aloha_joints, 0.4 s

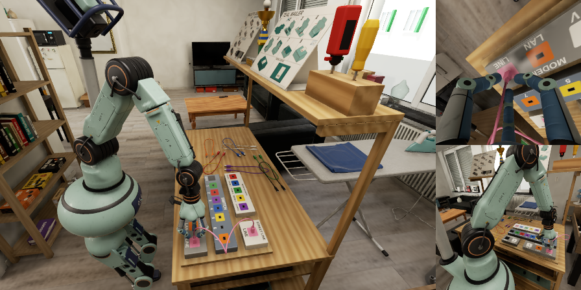R joints 33 30 120 -13 23 -46, 347 -267 914, -1 -15 -99, 91 42 -7, 26, tips 0 -22 146, 17 10 145, -18 11 146. Torso joints 315. Base. Camera 353 -772 1580, 14 85 -50, 99 -16 0
[0.570, 0.517, 2.097, -0.228, 0.398, -0.795, 0.19, 0.000, -0.022, 0.146, 0.017, 0.010, 0.145, -0.018, 0.011, 0.146, 0.315, 0.000, 0.000, 0.000]

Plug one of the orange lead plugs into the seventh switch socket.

[0.576, 0.377, 2.080, -0.166, 0.552, -0.869, 0.20, 0.000, -0.023, 0.146, 0.019, 0.012, 0.147, -0.019, 0.011, 0.147, 0.315, 0.000, 0.000, 0.000]
